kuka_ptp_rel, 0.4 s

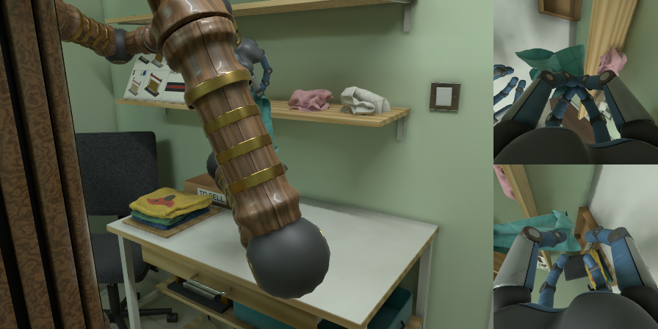R joints 100 33 -147 126 -31 -39 -84, 568 -18 267, 87 39 -32, -49 56 -67, 55, tips 0 -37 179, 37 0 179, 0 37 179, -37 0 179. L joints 30 75 -87 127 38 -105 -45, 663 27 479, 64 5 -77, 48 75 46, 5, tips 0 13 175, 10 4 173, -2 -11 174, -12 -1 174. Torso joints 522. Base. Camera -357 -725 617, 76 59 -28, 61 -79 -4

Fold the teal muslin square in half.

R: PTP_REL {A1 -8.88, A2 -6.62, A3 0.71, A4 -2.45, A5 -9.55, A6 -14.00, A7 6.93}
R: GRIP(52.0)
R: SET_thumb({thumb_x 0.0, thumb_y 0.9, thumb_z 0.0})
R: SET_index({index_x -1.2, index_y 0.0, index_z 0.1})
R: SET_middle({middle_x 0.0, middle_y -1.0, middle_z 0.0})
R: SET_ring({ring_x 1.2, ring_y 0.0, ring_z 0.0})
L: PTP_REL {A1 -0.01, A2 0.00, A3 -0.01, A4 0.08, A5 -0.02, A6 -0.07, A7 0.06}
L: GRIP(0.0)
